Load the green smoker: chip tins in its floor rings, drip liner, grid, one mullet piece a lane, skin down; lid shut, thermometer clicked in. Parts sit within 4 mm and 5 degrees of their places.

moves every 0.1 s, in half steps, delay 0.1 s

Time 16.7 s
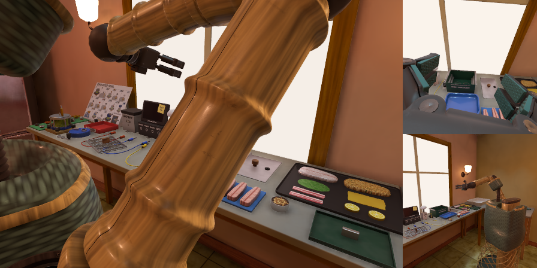C518 R473508457553523581579522442112e530476331

hold
B500500505
B500500519
R498500502 B500500537
B500500552
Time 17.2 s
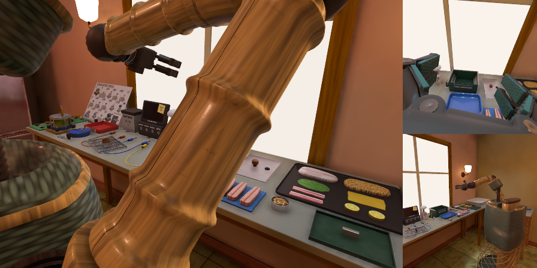C518 R468507459550523583581522445112e530476334

R496502503 B500500560
B500500563
B500500558
B500500548
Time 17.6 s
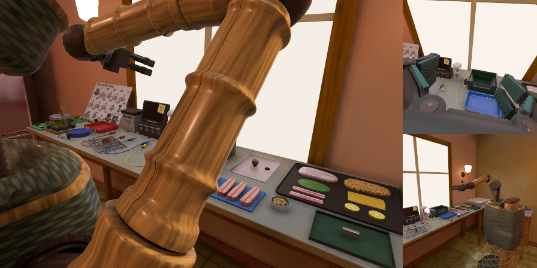C518 R442508467534523591589522461112e526476353

B500500533
B500500516
R504498497
hold
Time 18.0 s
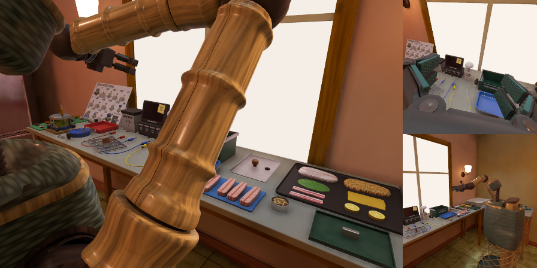C518 R430508469527523593592522468112e522476365

hold
hold
R503512504496500501500
R507528505492502501500
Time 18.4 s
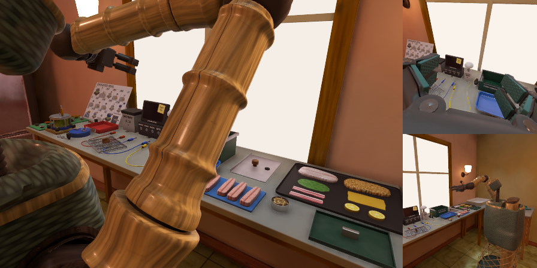C518 R431508468527524593592522468112e523476365

R514552512484502502500
R517572516477504506500
R521590519473504506500
R523598521471504506500
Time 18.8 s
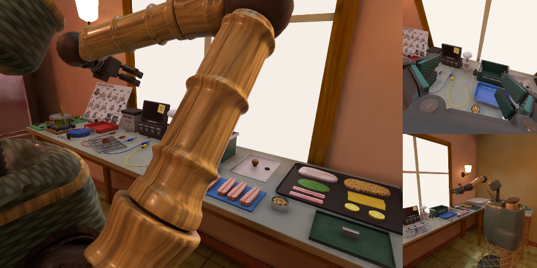C518 R434521471528537589591520463112e525479369

R526602522466506505500
R526602522466506505500
R523600521469504507500
R525602520469504509500
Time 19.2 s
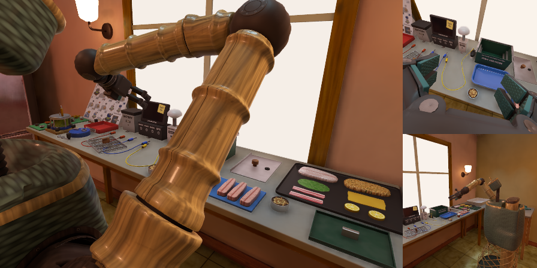C518 R439543476529558576589514456112e528487378

R525602520469506509500e522558549
R523602521469506509500
R523600521469504509500
R525600518469504511500
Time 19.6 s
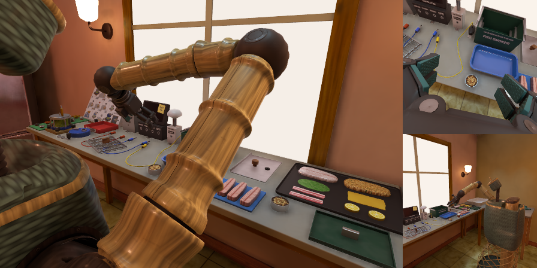C518 R445565480527575560586509450112e532499388

R525600520469506511500
R523600521469504511500
R519590519471504510500e518568538
R519580515475504510500e515564534
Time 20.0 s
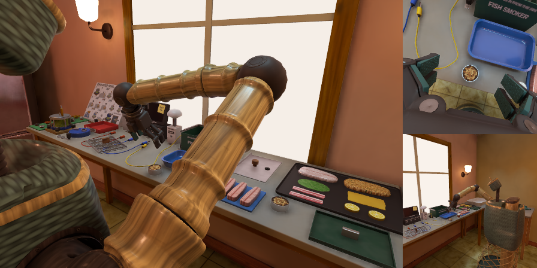C518 R450587485522589540584503445112e536512397

R514558510483502507500e510544523
R509536507490502503500e504526514
Re501514508
R502504502498500500500
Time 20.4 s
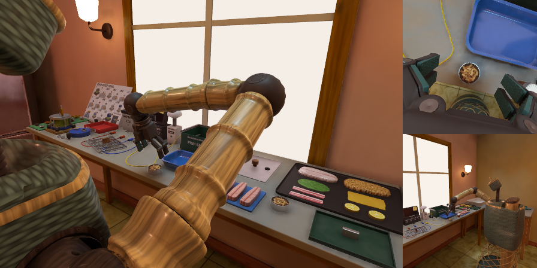C518 R453598487519594529582500443112e539523402

hold
hold
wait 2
R498498498
hold
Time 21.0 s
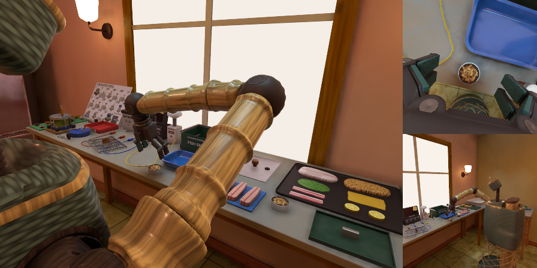C518 R453598487519594528583500444112e539524403

hold
hold
R502510502500500500467
R505520503
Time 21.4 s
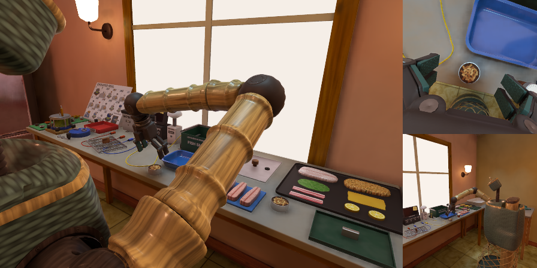C518 R453598487519594528583500444112e539524403

R509530507
R511534506
R509530505
R507524503
